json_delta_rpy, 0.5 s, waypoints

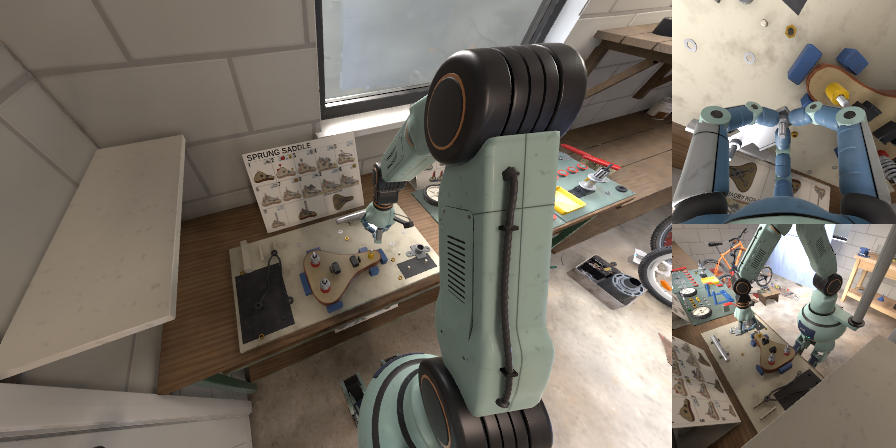R 418 -114 91, 0 -1 -100, -8 100 -1, 13, tips 0 -14 131, 12 8 133, -13 6 131. Base. Head -22 51. Camera 43 182 709, 59 -23 -77, -37 -93 0

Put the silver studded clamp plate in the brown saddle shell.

{"arm": {"position": {"x": -25.8, "y": 80.8, "z": 5.5}, "rotation": {"roll": 0.5, "pitch": 0.0, "yaw": -32.8}, "grip": 0.00, "thumb": {"thumb_x": 0.0, "thumb_y": 6.9, "thumb_z": -4.1}, "index": {"index_x": -12.0, "index_y": -9.0, "index_z": -11.0}, "middle": {"middle_x": 13.0, "middle_y": -4.0, "middle_z": -8.0}}, "head": {"pan": 0.1, "tilt": 0.0}}
